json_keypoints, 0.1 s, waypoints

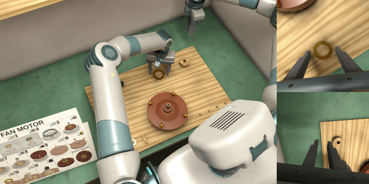R 680 -330 177, 0 0 -100, -98 22 0, 27. L 599 -129 44, 0 0 -100, 50 87 0, 76. Base. Camera 21 214 1128, 42 -16 -89, -41 -91 -3
{"right": {"points": [679.9, -329.6, 297.1, 702.4, -334.9, 177.1, 657.0, -324.6, 177.1]}, "left": {"points": [598.8, -129.2, 164.4, 623.2, -87.3, 44.6, 575.0, -170.3, 44.1]}, "base": [0.0, 0.0, 0.000]}

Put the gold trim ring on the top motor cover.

{"right": {"points": [679.3, -328.9, 297.4, 701.8, -334.2, 177.3, 656.4, -324.0, 177.4]}, "left": {"points": [598.5, -129.1, 149.5, 623.6, -87.7, 29.7, 574.3, -170.1, 29.3]}, "base": [0.0, -0.1, 0.000]}
